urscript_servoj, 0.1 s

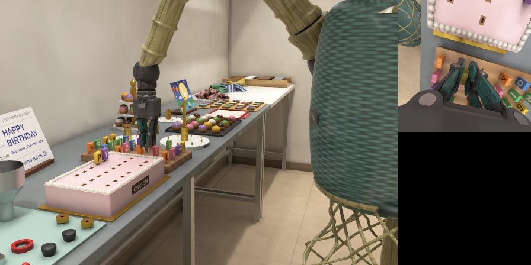R joints 141 0 -16 117 23 -26 83, 641 -350 100, 1 0 -100, 90 -44 1, 11. Torso joints 654. Base. Camera 542 973 447, -5 -97 -23, -100 6 0
servoj([2.4650, -0.0003, -0.2706, 2.0487, 0.3989, -0.4564, 1.4497])
rq_move(230)
set_torso([0.654])
set_base([0.000, 0.000, 0.0000])

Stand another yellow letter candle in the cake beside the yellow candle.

servoj([2.5255, -0.0509, -0.2692, 2.0214, 0.3798, -0.5576, 1.4995])
rq_move(254)
